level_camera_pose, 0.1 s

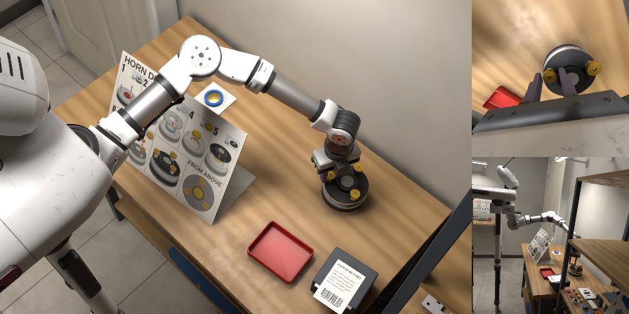R 230 1302 738, 0 100 1, 94 0 33, 34. Base. Camera 2195, -1 85 52, 100 1 0
R558826435500600501594500533034 B500500500

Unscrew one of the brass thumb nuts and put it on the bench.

R557826434500600501597500522039
